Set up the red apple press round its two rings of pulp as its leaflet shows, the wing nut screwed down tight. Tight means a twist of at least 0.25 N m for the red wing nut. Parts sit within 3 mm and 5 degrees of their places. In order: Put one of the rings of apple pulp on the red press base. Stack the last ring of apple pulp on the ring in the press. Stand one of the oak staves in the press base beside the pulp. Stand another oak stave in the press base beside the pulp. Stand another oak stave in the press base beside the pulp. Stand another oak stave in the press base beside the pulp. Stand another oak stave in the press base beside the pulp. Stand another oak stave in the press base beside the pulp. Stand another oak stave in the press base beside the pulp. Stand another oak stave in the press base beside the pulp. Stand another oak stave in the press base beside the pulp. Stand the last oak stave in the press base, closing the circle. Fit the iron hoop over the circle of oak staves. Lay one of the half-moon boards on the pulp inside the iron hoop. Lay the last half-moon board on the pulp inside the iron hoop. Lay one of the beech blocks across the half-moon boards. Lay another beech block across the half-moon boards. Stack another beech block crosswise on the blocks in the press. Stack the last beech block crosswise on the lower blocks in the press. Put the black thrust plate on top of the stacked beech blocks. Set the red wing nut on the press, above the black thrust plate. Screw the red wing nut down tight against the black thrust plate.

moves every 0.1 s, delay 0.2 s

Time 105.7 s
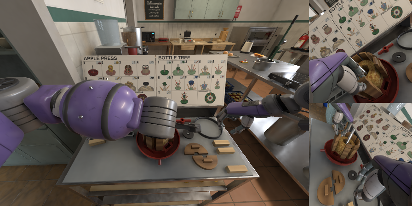C538 R568579313500600500426500568022t515528624i524565625m506565625r490540566e624526234 L503584312500600501503501400005t515463624i524443625m506444625r490458556e428532289 E488538

L500505500
L500506500
L500506500
L500504500
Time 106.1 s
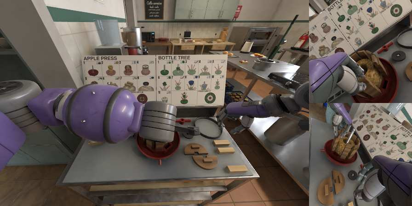C538 R568579313500600500426500568022t515528624i524565625m506565625r490540566e624526234 L503586311500600501503501400005t515463624i524443625m506444625r490458556e428534289 E488538

hold
hold
Lt500486495i499507497m499507497r500499499
L500500500t500496499i500502499m500502499r500499500
Lt500501500i500499500m500499500r500501500
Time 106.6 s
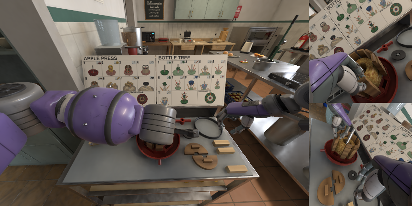C538 R568579313500600500426500568022t515528624i524565625m506565625r490540566e624526234 L503588311500600501503501400005t515463624i524443625m506444625r490458556e428535289 E488538

Lt500501500i500498500m500499500r500501501
Lt500502500i500498500m500498500
L500499500t500502500i500497500m500498500
L501491500t500506500i500494500m500492500r500500502
